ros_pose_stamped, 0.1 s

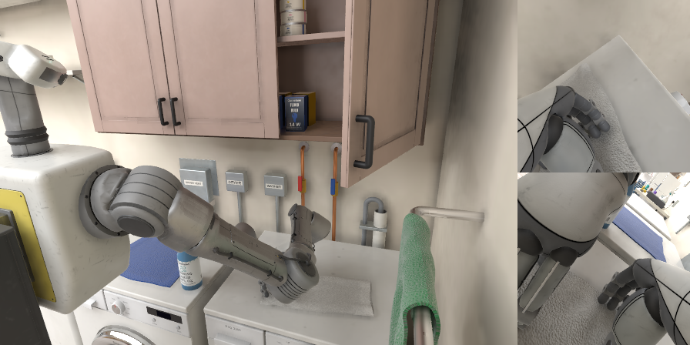R 610 -309 23, 0 3 -100, -6 100 3, 56, tips 13 14 134, 25 87 135, 7 87 135, -11 87 132. L 497 -320 22, 1 -2 -100, -16 99 -2, 56, tips 13 -14 134, 25 -86 135, 7 -86 135, -11 -87 131. Camera -328 -644 754, 87 38 -32, 39 -92 -5
right_pose: {position: {x: 0.6101, y: -0.3087, z: 0.0231}, orientation: {x: 0.031, y: -0.999, z: -0.016, w: 0.000}}
right_gripper: {position: 0.0565}
right_thumb: {thumb_x: 0.0126, thumb_y: 0.0144, thumb_z: 0.1343}
right_index: {index_x: 0.0246, index_y: 0.0870, index_z: 0.1354}
right_middle: {middle_x: 0.0065, middle_y: 0.0872, middle_z: 0.1352}
right_ring: {ring_x: -0.0111, ring_y: 0.0874, ring_z: 0.1316}
left_pose: {position: {x: 0.4970, y: -0.3205, z: 0.0222}, orientation: {x: -0.082, y: 0.997, z: -0.010, w: 0.004}}
left_gripper: {position: 0.0557}
left_thumb: {thumb_x: 0.0127, thumb_y: -0.0144, thumb_z: 0.1336}
left_index: {index_x: 0.0249, index_y: -0.0863, index_z: 0.1352}
left_middle: {middle_x: 0.0067, middle_y: -0.0863, middle_z: 0.1351}
left_ring: {ring_x: -0.0113, ring_y: -0.0872, ring_z: 0.1311}

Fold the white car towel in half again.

right_pose: {position: {x: 0.6098, y: -0.3090, z: 0.0220}, orientation: {x: 0.031, y: -0.999, z: -0.015, w: 0.000}}
right_gripper: {position: 0.0558}
right_thumb: {thumb_x: 0.0125, thumb_y: 0.0146, thumb_z: 0.1343}
right_index: {index_x: 0.0245, index_y: 0.0862, index_z: 0.1355}
right_middle: {middle_x: 0.0065, middle_y: 0.0862, middle_z: 0.1352}
right_ring: {ring_x: -0.0111, ring_y: 0.0875, ring_z: 0.1316}
left_pose: {position: {x: 0.4975, y: -0.3204, z: 0.0212}, orientation: {x: -0.082, y: 0.997, z: -0.010, w: 0.005}}
left_gripper: {position: 0.0561}
left_thumb: {thumb_x: 0.0132, thumb_y: -0.0145, thumb_z: 0.1336}
left_index: {index_x: 0.0249, index_y: -0.0862, index_z: 0.1352}
left_middle: {middle_x: 0.0067, middle_y: -0.0865, middle_z: 0.1352}
left_ring: {ring_x: -0.0112, ring_y: -0.0876, ring_z: 0.1312}
